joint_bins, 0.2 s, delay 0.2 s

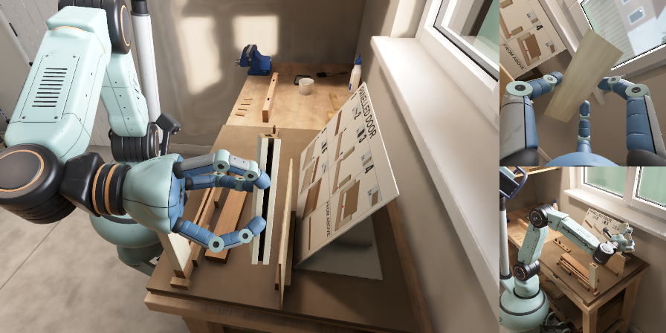R joints 71 10 98 93 84 -48, 396 -366 380, 96 22 -17, 27 -85 45, 54, tips 0 -42 146, 25 19 145, -25 19 145. Torso joints 199. Base. Camera 446 -593 628, -17 74 -65, 98 19 -5

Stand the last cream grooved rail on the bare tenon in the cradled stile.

133 124 151 144 130 142 70 128 128 128 128 127 128 128 127 128 128 128 128 128
